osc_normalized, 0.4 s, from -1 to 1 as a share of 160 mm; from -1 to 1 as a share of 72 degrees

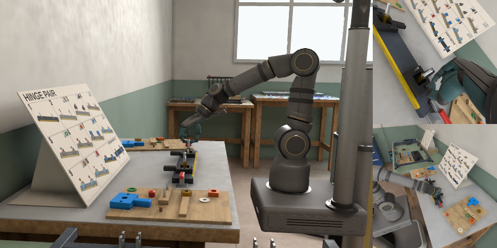R 410 -52 52, 6 5 -100, 93 35 7, 0, tips 15 29 90, 16 43 92, 5 38 54. Base. Camera 336 1143 327, 7 -98 -17, -100 -7 2

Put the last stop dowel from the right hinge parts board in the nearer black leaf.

[0.001, 0.002, -0.030, 0.000, 0.000, 0.000, 0.99, 0.000, 0.000, 0.000, 0.000, 0.000, 0.000, 0.000, 0.000, 0.000, 0.000, 0.000, 0.000]
